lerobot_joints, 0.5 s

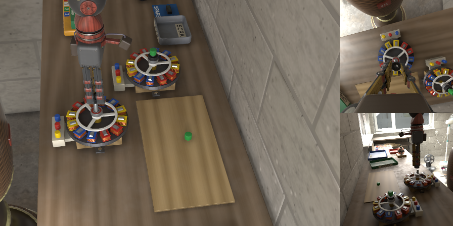R joints 4 -3 42 111 0 30 -167, 438 -27 146, 0 0 -100, 29 96 0, 27. Torso joints 258. Camera 355 -916 984, 21 66 -72, 96 -26 4
{"j1.pos": 3.9, "j2.pos": -2.9, "j3.pos": 42.0, "j4.pos": 110.6, "j5.pos": 0.1, "j6.pos": 30.1, "j7.pos": -167.3, "grip.pos": 21, "t1.pos": 258.3}

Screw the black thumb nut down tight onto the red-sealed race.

{"j1.pos": 4.2, "j2.pos": -3.2, "j3.pos": 42.5, "j4.pos": 111.3, "j5.pos": 0.7, "j6.pos": 29.3, "j7.pos": -168.6, "grip.pos": 14, "t1.pos": 258.3}
